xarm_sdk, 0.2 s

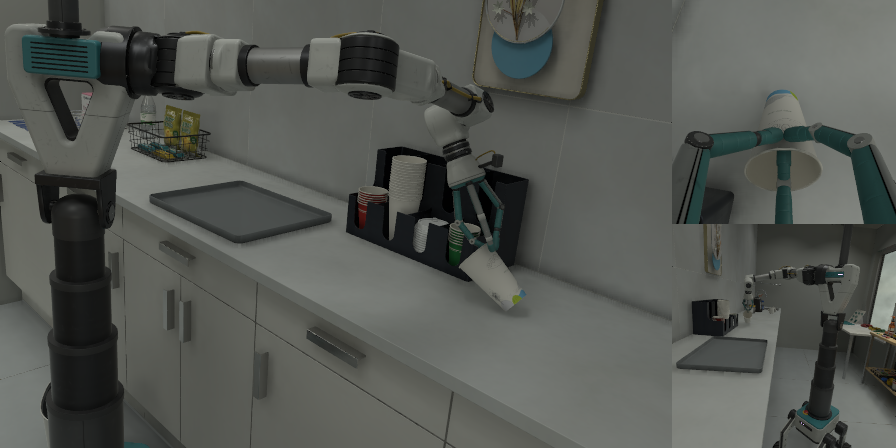R 70 -868 1031, -29 -41 -86, -45 86 -25, 2, tips 0 -8 198, 6 3 198, -7 4 198. Base. Camera -1255 -539 1486, 95 0 -31, 3 -100 8
arm.set_servo_cartesian([70.0, -868.4, 1031.0, -163.8, -25.8, -159.3])
arm.set_gripper_position(9)
arm.move_thumb(0.0, -7.8, 198.0)
arm.move_index(5.9, 2.7, 198.2)
arm.move_middle(-6.6, 3.7, 198.4)
base.move(0.0, 0.0, 0.0)

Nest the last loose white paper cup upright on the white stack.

arm.set_servo_cartesian([60.7, -882.3, 1062.7, -163.7, -25.9, -159.4])
arm.set_gripper_position(0)
arm.move_thumb(0.0, -6.4, 197.4)
arm.move_index(4.5, 2.7, 197.5)
arm.move_middle(-5.1, 1.6, 198.2)
